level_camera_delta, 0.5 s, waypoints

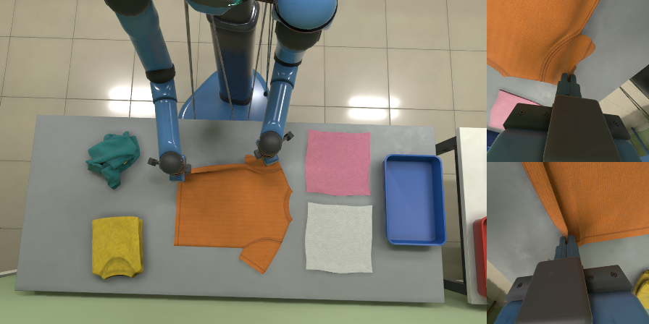R -226 1423 205, 1 100 1, -3 1 -100, 4. L 92 1390 262, 0 100 0, -37 0 93, 4. Base. Camera 1452, 1 99 17, 100 -1 0

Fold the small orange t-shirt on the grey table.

R499488486507500500497 L498465452500523500498 B500500500
